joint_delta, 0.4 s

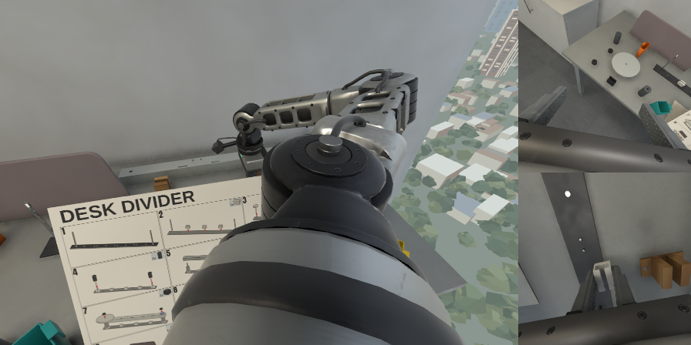R joints 90 114 -108 105 -95 73 -40, 215 -562 816, -1 0 -100, 53 -85 0, 23. L joints 151 70 -129 116 -75 55 14, 472 249 1125, 62 -36 -70, -50 -87 0, 110. Torso joints 365. Base. Head -75 38. Camera 63 -83 1251, 20 -76 -62, -97 -26 0

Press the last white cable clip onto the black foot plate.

R485502462592458458612490 L500500500501499499500500 T501 B500500500
